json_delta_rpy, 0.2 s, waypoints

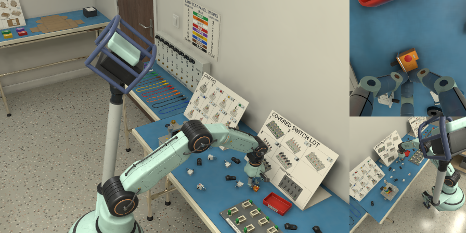R 576 231 23, 8 12 -99, -99 14 -6, 1, tips 0 -8 147, 8 5 147, -8 4 147. Base. Camera 88 -1042 1284, 7 83 -55, 100 -9 -1

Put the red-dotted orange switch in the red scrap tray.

{"arm": {"position": {"x": 0.0, "y": 0.0, "z": 2.0}, "rotation": {"roll": 0.0, "pitch": 0.0, "yaw": -0.2}, "grip": 0.00, "thumb": {"thumb_x": 0.0, "thumb_y": 9.2, "thumb_z": -5.1}, "index": {"index_x": -15.0, "index_y": -9.0, "index_z": -10.0}, "middle": {"middle_x": 12.3, "middle_y": -5.4, "middle_z": -7.3}}, "base": {"forward": 0.0, "left": 0.1, "turn_left": 0.0}}
